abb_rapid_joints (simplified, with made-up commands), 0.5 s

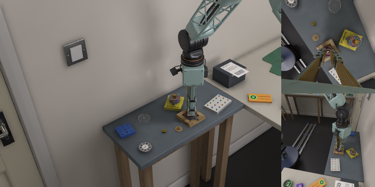R joints 10 54 89 0 38 118, 890 -145 52, 0 0 -100, 79 -61 0, 21. Torso joints 161. Camera 70 636 990, 67 -43 -60, -58 -81 -7
MoveAbsJ [9.6,53.9,88.7,0.2,37.7,117.9], v10, fine, tool0;
g_MoveTo 21.0;
Set_torso [160.8];

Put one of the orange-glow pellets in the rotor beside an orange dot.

MoveAbsJ [9.8,52.9,88.7,0.3,38.7,118.8], v10, fine, tool0;
g_MoveTo 11.9;
